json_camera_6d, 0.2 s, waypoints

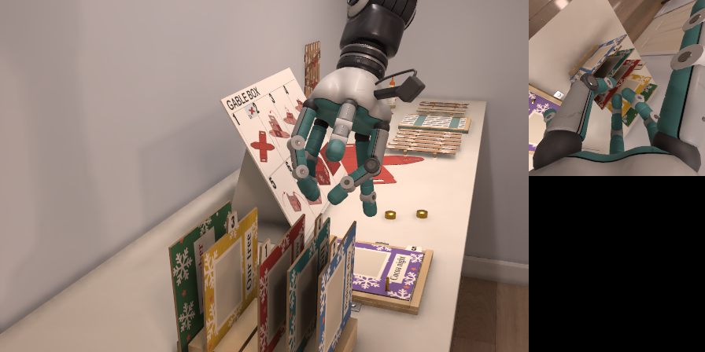R 69 16 643, -32 93 -19, -89 -22 41, 16, tips 0 -16 147, 113 -37 129, 10 13 146, -9 13 147, -111 -36 131. Camera 1244, -2 -95 -32
{"arm": {"position": [0.069, 0.016, 0.643], "rotation": [-0.334, -0.298, -0.894, -0.888, -0.219, 0.405], "gripper": 0.016, "thumb": [0.000, -0.016, 0.147], "index": [0.113, -0.037, 0.129], "middle": [0.010, 0.013, 0.146], "ring": [-0.009, 0.013, 0.147], "little": [-0.111, -0.036, 0.131]}}

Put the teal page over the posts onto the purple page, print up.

{"arm": {"position": [0.066, 0.025, 0.642], "rotation": [-0.315, -0.287, -0.905, -0.895, -0.227, 0.384], "gripper": 0.017, "thumb": [0.000, -0.015, 0.146], "index": [0.113, -0.037, 0.130], "middle": [0.010, 0.013, 0.146], "ring": [-0.010, 0.014, 0.147], "little": [-0.113, -0.037, 0.129]}}
